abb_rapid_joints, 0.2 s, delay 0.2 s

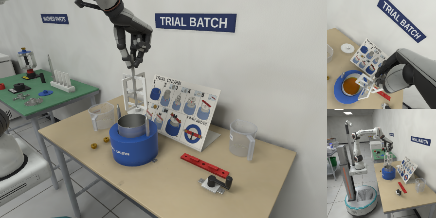R joints 44 -1 88 5 82 -75, 507 -276 440, -1 0 -100, 100 6 -1, 0, tips 22 53 177, 34 76 178, 9 74 178, -14 60 82, -31 59 75. Torso joints 458. Base. Camera -45 -884 641, 69 58 -44, 63 -78 -3
MoveAbsJ [44.0,-1.0,88.0,4.6,81.8,-75.3], vmax, fine, tool0;
g_MoveTo 0.3;
Set_thumb [21.7,53.3,176.7];
Set_index [34.1,75.8,178.4];
Set_middle [9.0,73.9,178.0];
Set_ring [-14.1,60.0,81.9];
Set_little [-31.1,58.7,74.5];
Set_torso [458.1];
Set_base [0.0,0.0,0.0];

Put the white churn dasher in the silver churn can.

MoveAbsJ [38.1,-6.0,97.2,5.4,72.5,-66.0], vmax, fine, tool0;
g_MoveTo 0.0;
Set_thumb [21.6,59.9,174.8];
Set_index [32.6,72.8,177.1];
Set_middle [8.8,70.3,176.1];
Set_ring [-14.3,59.9,82.0];
Set_little [-30.5,58.7,74.5];
Set_base [-0.1,0.1,0.0];
